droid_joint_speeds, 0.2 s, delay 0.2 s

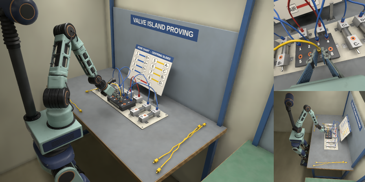R joints -52 36 -27 133 15 -23 18, 519 161 81, 66 2 -75, 1 -100 -1, 16. Torso joints 421. Base. Camera -257 -981 899, 56 67 -48, 77 -63 2

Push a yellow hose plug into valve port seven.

[0.00, 0.00, 0.00, -0.01, 0.00, 0.00, 0.00, 1.00, 0.000, 0.000, 0.000, 0.00]
